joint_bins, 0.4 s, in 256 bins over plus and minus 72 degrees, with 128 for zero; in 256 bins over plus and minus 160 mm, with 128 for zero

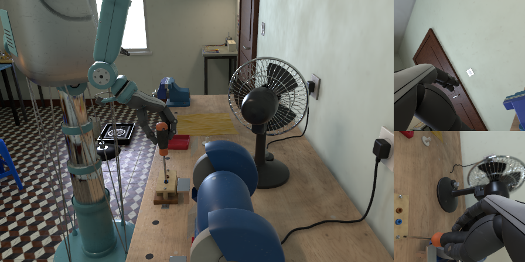R joints -9 103 -97 109 -63 -63 141, 53 -620 211, 1 -48 -88, 100 1 1, 22, tips 16 28 124, 21 64 125, 4 66 126. L joints -33 23 4 109 7 9 27, 365 306 223, 71 -22 -67, -70 -10 -71, 96, tips 15 12 123, 21 -106 124, 4 -106 125. Torso joints 596. Base. Camera -335 -1312 577, 54 74 -41, 80 -60 -2

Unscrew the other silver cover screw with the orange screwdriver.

143 130 148 145 224 130 110 19 128 128 128 128 128 128 128 128 128 128 128 128 128 128 128 128 255 128 128 128 128 128 128 128 128 128 128 128 128 128
